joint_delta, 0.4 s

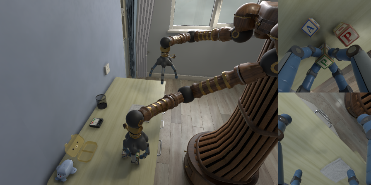R joints 55 74 -90 119 76 -98 -26, 585 -219 939, 0 0 -100, 0 100 0, 195, tips 0 -110 179, 109 0 179, 0 109 179, -109 0 179. L joints -22 50 74 90 -49 -103 33, 672 469 801, 0 0 -100, 0 -100 0, 29, tips 0 25 178, 25 0 178, 0 -24 179, -24 0 179. Torso joints 323. Camera 543 968 1588, 17 -80 -57, -98 -20 -2

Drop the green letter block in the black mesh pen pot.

Ri500500500r500500500 L498541503525454481470485t500490495i484500492m500517491r517500491
